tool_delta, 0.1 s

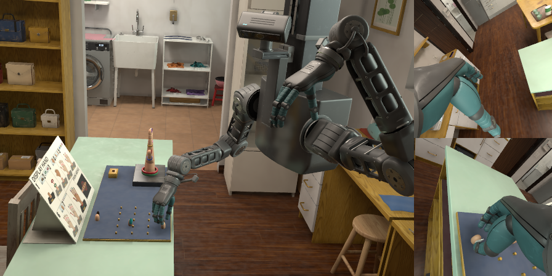R -106 927 1522, -3 100 -5, -51 -6 -86, 31, tips 15 24 124, 23 70 125, 6 70 125, -10 40 66. L 226 308 985, 0 100 0, 90 0 45, 96, tips 15 12 123, 21 -106 124, 4 -106 125, -13 -107 122. Base. Camera 980, 2 35 94, 100 -7 0

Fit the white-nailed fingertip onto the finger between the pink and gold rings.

R500499515500500500500t500500500i500500500m500500500r500500500 L500500500 B500500500
